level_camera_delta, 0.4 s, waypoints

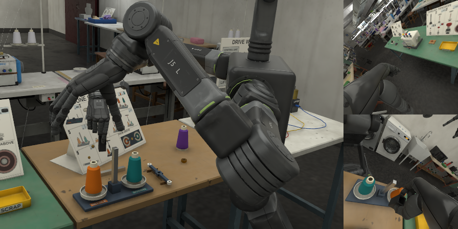R -209 510 1196, -1 100 0, 29 0 -96, 11, tips 15 28 124, 15 63 125, 6 45 63, -10 42 56, -22 41 51. L -142 259 666, 1 100 1, 99 -1 15, 96, tips 15 12 123, 21 -106 124, 4 -106 125, -13 -107 122, -28 -104 102. Base. Camera 711, 2 32 95, 100 -7 0

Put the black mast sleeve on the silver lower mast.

R543448465500468499489t501516495i502485495m500500500r500500500l500500500 L500500500 B500500500
